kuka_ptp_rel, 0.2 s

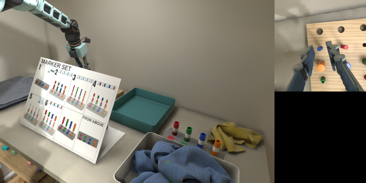R joints -32 64 -22 55 19 44 7, 737 260 116, 34 4 -94, 11 -99 0, 30. Torso joints 395. Base. Camera -10 -490 494, 80 41 -44, 48 -87 6

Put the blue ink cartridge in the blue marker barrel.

PTP_REL {A1 -0.18, A2 0.56, A3 -0.11, A4 -1.07, A5 -0.17, A6 0.66, A7 0.48}
